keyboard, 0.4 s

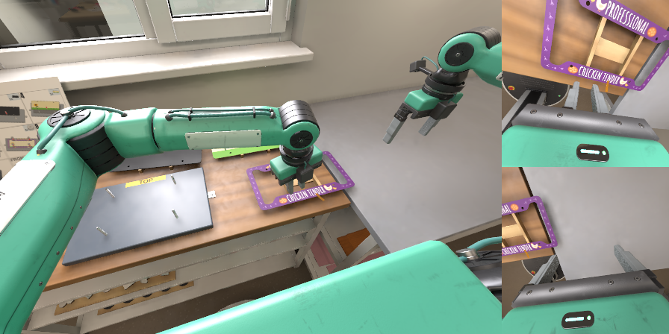R 423 352 433, 0 100 0, 96 0 28, 110. L 118 437 321, 16 99 5, 89 -16 42, 24. Base. Head -16 48. Camera 526, 0 75 67, 100 0 0

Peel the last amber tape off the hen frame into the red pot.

L> d77 f16 s1 q1 l2
